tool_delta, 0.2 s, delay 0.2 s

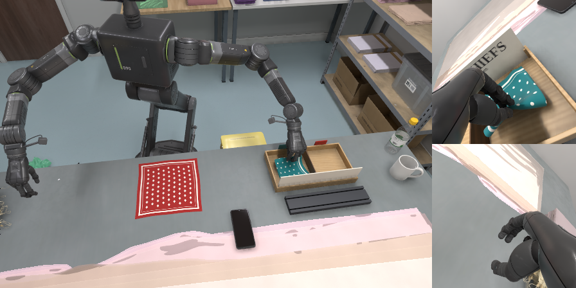R -707 947 558, 0 100 0, 12 0 -99, 40, tips 15 19 124, 24 74 126, 7 75 125, -10 40 66, -21 39 59. L 348 1024 758, 1 99 -11, -14 11 98, 0, tips 13 -35 126, 24 -48 125, 6 -50 126, -10 -43 56, -22 -42 51. Base. Camera 1081, 0 77 64, 100 -1 0

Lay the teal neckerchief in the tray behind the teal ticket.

R500500500500500500501t500500500i500500500m500500500r500500499l500500500 L500525523494499500518t502507498i499484501m500485499r500504508l501502507 B500500500
